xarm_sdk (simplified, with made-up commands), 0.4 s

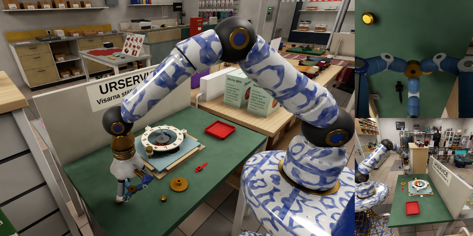R 417 397 55, 0 0 -100, 47 88 0, 20, tips 0 -19 131, 16 9 132, -15 8 131. Base. Camera 11 580 549, 63 -60 -49, -70 -72 -2
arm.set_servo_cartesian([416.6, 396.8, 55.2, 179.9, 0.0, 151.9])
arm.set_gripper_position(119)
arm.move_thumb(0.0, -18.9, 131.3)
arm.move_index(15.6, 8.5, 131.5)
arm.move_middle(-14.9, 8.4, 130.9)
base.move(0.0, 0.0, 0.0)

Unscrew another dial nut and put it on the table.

arm.set_servo_cartesian([377.0, 436.0, 13.3, 179.6, 0.0, 121.8])
arm.set_gripper_position(31)
arm.move_thumb(0.0, -12.6, 128.0)
arm.move_index(6.1, 2.5, 125.1)
arm.move_middle(-6.5, 3.7, 125.7)
base.move(-0.1, 0.0, 0.0)
